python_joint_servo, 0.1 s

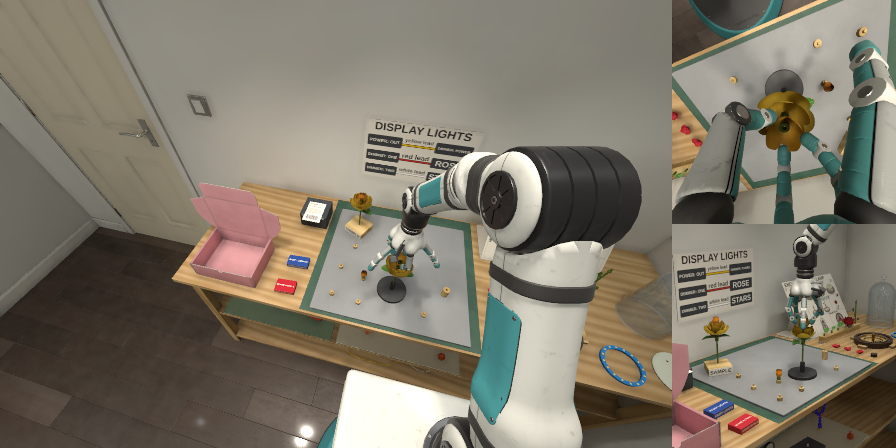R joints -14 28 111 0 40 -3, 544 122 218, 0 0 -100, 96 28 0, 42, tips 0 -28 147, 101 -33 138, 18 24 146, -17 24 147, -102 -33 138. Torso joints 793. Base. Camera 19 206 937, 64 16 -75, 24 -97 0
arm.servo_j([-0.244, 0.497, 1.933, 0.003, 0.705, -0.044])
arm.gripper.move(0.042)
arm.move_thumb(0.000, -0.028, 0.147)
arm.move_index(0.101, -0.033, 0.138)
arm.move_middle(0.018, 0.024, 0.146)
arm.move_ring(-0.017, 0.024, 0.147)
arm.move_little(-0.102, -0.033, 0.138)
torso.move(0.793)
base.move(0.000, 0.000, 0.000)

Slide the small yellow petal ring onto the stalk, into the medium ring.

arm.servo_j([-0.245, 0.505, 1.933, 0.003, 0.696, -0.042])
arm.gripper.move(0.027)
arm.move_thumb(0.000, -0.024, 0.145)
arm.move_middle(0.015, 0.022, 0.145)
arm.move_ring(-0.015, 0.021, 0.146)
arm.move_little(-0.101, -0.033, 0.138)
